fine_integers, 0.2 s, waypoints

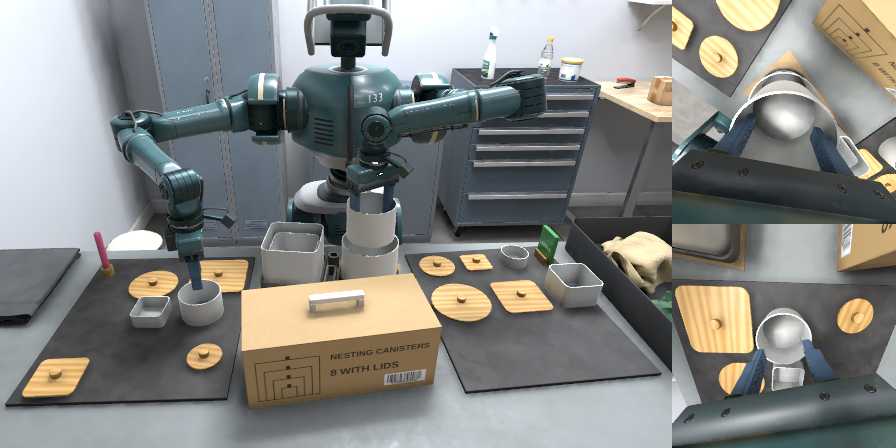R 439 -341 112, 0 0 -100, 97 25 0, 51. L 321 39 191, 0 0 -100, 50 -87 0, 76. Base. Camera 1257 -84 696, -87 4 -49, 4 100 0
43860,-34131,11198,19223,24841,19,5087,32119,3871,19125,-30343,-8043,50,7635,0,0,0

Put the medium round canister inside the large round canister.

43861,-34132,9598,19267,24845,30,5087,32192,3940,17425,-30353,-8031,0,7928,48,-11,-3
